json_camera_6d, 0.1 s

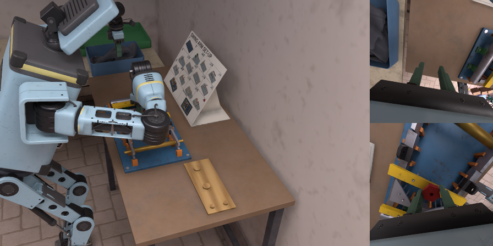R -170 -38 1613, -1 80 60, -50 51 -70, 39. L -325 -347 1893, -2 80 60, 33 57 -75, 36. Base. Camera 1036, 2 -80 -60
{"right": {"position": [-0.170, -0.038, 1.613], "rotation": [0.863, 0.311, -0.398, -0.505, 0.508, -0.698], "gripper": 0.039}, "left": {"position": [-0.325, -0.347, 1.893], "rotation": [0.945, -0.178, 0.276, 0.327, 0.570, -0.754], "gripper": 0.036}, "base": [0.000, 0.000, 0.000]}

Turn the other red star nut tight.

{"right": {"position": [-0.170, -0.037, 1.613], "rotation": [0.621, 0.480, -0.620, -0.784, 0.364, -0.504], "gripper": 0.055}, "left": {"position": [-0.325, -0.347, 1.892], "rotation": [0.945, -0.178, 0.276, 0.328, 0.570, -0.754], "gripper": 0.036}, "base": [0.000, 0.000, 0.000]}
